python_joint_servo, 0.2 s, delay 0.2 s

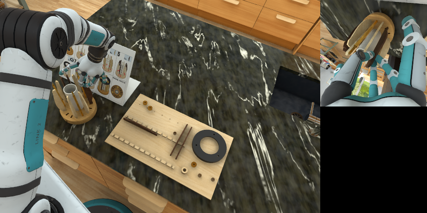R joints -34 48 85 29 62 142, 472 404 204, -39 25 -89, -57 -82 3, 5, tips 0 -10 147, 94 -30 143, 7 8 147, -7 9 147, -93 -31 143. Torso joints 913. Base. Camera 205 -214 954, 45 32 -83, 66 -75 7
arm.servo_j([-0.588, 0.841, 1.482, 0.500, 1.083, 2.481])
arm.gripper.move(0.005)
arm.move_thumb(0.000, -0.010, 0.147)
arm.move_index(0.094, -0.030, 0.143)
arm.move_middle(0.007, 0.008, 0.147)
arm.move_ring(-0.007, 0.009, 0.147)
arm.move_little(-0.093, -0.031, 0.143)
torso.move(0.913)
base.move(0.000, 0.000, 0.000)

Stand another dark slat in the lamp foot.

arm.servo_j([-0.593, 0.841, 1.488, 0.503, 1.076, 2.481])
arm.gripper.move(0.000)
arm.move_thumb(0.000, -0.003, 0.144)
arm.move_index(0.094, -0.031, 0.143)
arm.move_middle(0.002, 0.002, 0.143)
arm.move_ring(-0.003, 0.006, 0.145)
